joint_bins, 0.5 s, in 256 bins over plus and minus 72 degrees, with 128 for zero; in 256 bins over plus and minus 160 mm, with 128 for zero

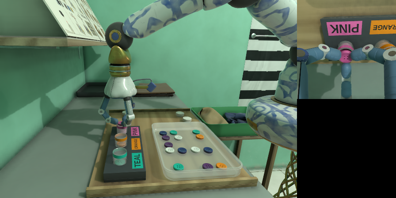R joints -23 59 -30 65 29 63 -72, 649 79 860, 0 0 -100, 43 90 0, 19, tips 0 -18 132, 15 8 132, -15 8 132. Torso joints 523. Base. Camera 570 592 1092, 0 -96 -28, -100 0 2

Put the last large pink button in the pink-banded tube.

128 128 128 128 128 128 128 45 127 126 129 132 131 130 124 131 130 128 128 128 128
